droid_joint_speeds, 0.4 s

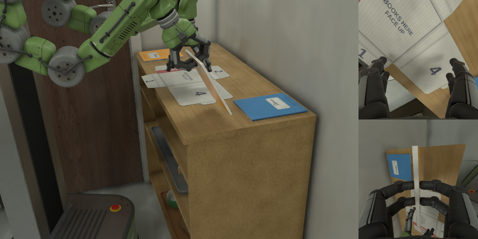R joints -13 -18 67 85 137 132 -55, 535 -75 179, 46 18 -87, -80 -33 -50, 4, tips 18 -11 127, 18 9 125, -18 9 125, -18 -11 127. L joints 0 -21 78 57 118 150 -80, 478 198 75, 1 0 -100, 95 -31 1, 126, tips 18 74 147, 18 -74 147, -18 -74 147, -18 74 147. Torso joints 649. Base. Camera 624 -1183 545, -12 89 -44, 99 11 -5

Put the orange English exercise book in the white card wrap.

[-0.02, -0.03, 0.02, 0.02, -0.02, 0.01, 0.00, 1.00, 0.000, 0.002, -0.002, 0.000, 0.002, 0.003, 0.000, 0.000, 0.000, 0.000, 0.000, 0.000, 0.01, -0.04, 0.02, 0.03, 0.00, 0.01, -0.01, 0.00, 0.000, 0.000, 0.000, 0.000, 0.000, 0.000, 0.000, 0.000, 0.000, 0.000, 0.000, 0.000, 0.000, -0.055, 0.046, 0.234]
